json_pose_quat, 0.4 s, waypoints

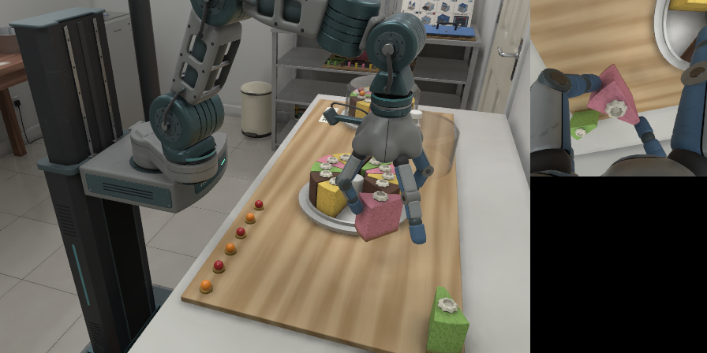R 596 -180 169, 5 2 -100, 84 54 5, 70, tips 0 -44 157, 119 0 143, 0 45 157, -115 0 145. Base. Camera 622 -848 574, -29 82 -49, 94 33 0
{"arm": {"position": [0.596, -0.180, 0.169], "rotation": [0.016, 0.481, 0.876, 0.021], "gripper": 0.070, "thumb": [0.000, -0.044, 0.157], "index": [0.119, 0.000, 0.143], "middle": [0.000, 0.045, 0.157], "ring": [-0.115, 0.000, 0.145]}, "base": [0.000, 0.000, 0.000]}

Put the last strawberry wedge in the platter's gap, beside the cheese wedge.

{"arm": {"position": [0.564, -0.110, 0.177], "rotation": [0.004, 0.205, 0.978, 0.026], "gripper": 0.056, "thumb": [0.000, -0.042, 0.158], "middle": [0.000, 0.042, 0.156]}, "base": [0.000, 0.000, -0.001]}
